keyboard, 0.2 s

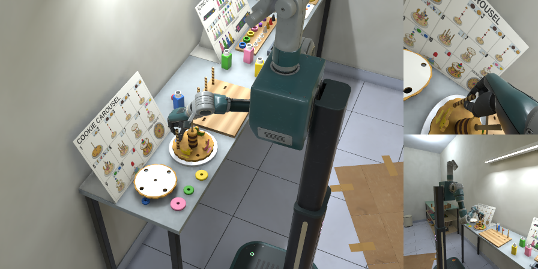R -124 1422 1389, -4 100 3, -89 -5 45, 0, tips 16 37 124, 16 59 125, 6 45 62, -11 43 56, -22 42 51. Base. Camera 1530, -2 72 70, 100 2 0

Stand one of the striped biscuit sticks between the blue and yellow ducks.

> f1 s1 thumb -1 -1 1 index 0 1 1 middle 0 0 1
